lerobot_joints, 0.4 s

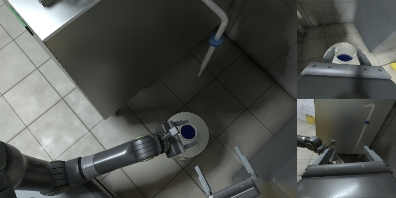R joints 43 -4 57 86 -85 78, 592 85 452, -11 99 -7, 93 13 34, 110. L joints 3 -7 97 -13 -45 6, 579 200 257, 82 6 -57, 8 -100 0, 70. Torso joints 193. Camera 399 105 1232, 8 25 -96, 95 -31 0
{"right_j1.pos": 42.6, "right_j2.pos": -4.1, "right_j3.pos": 57.4, "right_j4.pos": 85.6, "right_j5.pos": -84.8, "right_j6.pos": 78.4, "right_grip.pos": 100, "left_j1.pos": 3.2, "left_j2.pos": -7.5, "left_j3.pos": 96.8, "left_j4.pos": -12.7, "left_j5.pos": -45.0, "left_j6.pos": 6.2, "left_grip.pos": 63, "t1.pos": 193.1}

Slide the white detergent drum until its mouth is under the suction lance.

{"right_j1.pos": 42.6, "right_j2.pos": -4.1, "right_j3.pos": 57.4, "right_j4.pos": 85.7, "right_j5.pos": -84.8, "right_j6.pos": 78.4, "right_grip.pos": 100, "left_j1.pos": 3.3, "left_j2.pos": -7.2, "left_j3.pos": 96.9, "left_j4.pos": -12.0, "left_j5.pos": -45.2, "left_j6.pos": 5.5, "left_grip.pos": 53, "t1.pos": 193.1}
